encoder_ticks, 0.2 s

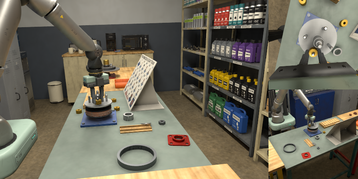R joints -42 20 -7 116 3 44 93, 402 258 935, 0 0 -100, 87 49 0, 30. Torso joints 498. Base. Camera 474 -727 1247, 10 96 -26, 99 -11 -3
1574,2280,1967,3364,2085,2551,3107,30,498,0,0,2048

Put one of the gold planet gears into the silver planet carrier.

1575,2285,1967,3371,2086,2539,3106,0,498,0,0,2048
